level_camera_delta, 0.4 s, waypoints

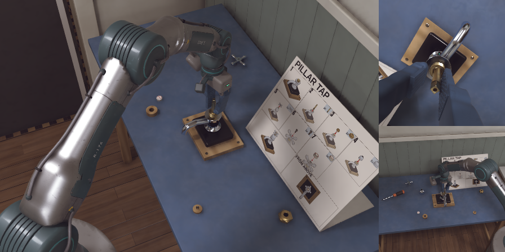R 60 1037 957, 1 100 0, -66 1 75, 24. Base. Camera 2000, -1 77 64, 100 1 0

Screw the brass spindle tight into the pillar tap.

R498500492500397501500
